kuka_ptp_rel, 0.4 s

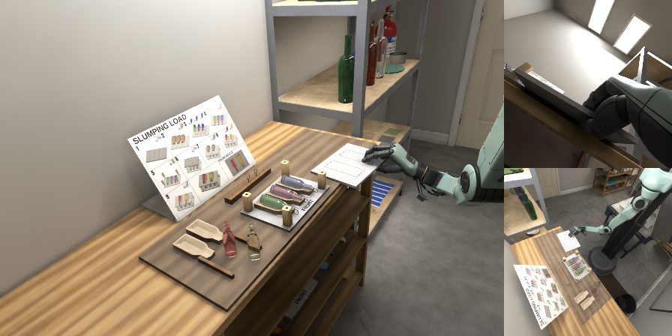R joints 71 14 49 117 -87 -123, 473 -384 22, 97 4 -26, 26 4 97, 5, tips 20 41 149, 31 65 150, 8 65 149, -14 52 74. Torso joints 672. Base. Camera 219 786 697, 47 -73 -50, -86 -49 -10

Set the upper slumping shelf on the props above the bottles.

PTP_REL {A1 -0.47, A2 1.79, A3 -3.68, A4 3.48, A5 -4.21, A6 -4.08}
GRIP(0.0)
SET_thumb({thumb_x 1.1, thumb_y 0.5, thumb_z -0.2})
SET_middle({middle_x -0.1, middle_y 1.8, middle_z 1.6})
SET_ring({ring_x -0.1, ring_y 2.2, ring_z -1.7})
